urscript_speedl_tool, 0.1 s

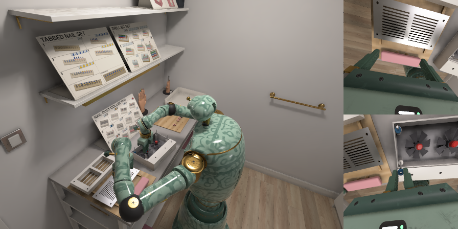R -109 835 846, 0 100 0, 42 0 91, 16. L -197 817 635, -1 100 0, 43 1 90, 110. Base. Camera 971, 4 55 84, 100 -7 0

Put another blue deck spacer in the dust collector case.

speedl(in_tool([0.003, -0.002, 0.048, 0.00, 0.00, 0.00]), a=5) # right
rq_move(255) # right
speedl(in_tool([0.000, 0.000, 0.000, 0.00, 0.00, 0.00]), a=5) # left
rq_move(0) # left
set_base([0.000, 0.000, 0.00])
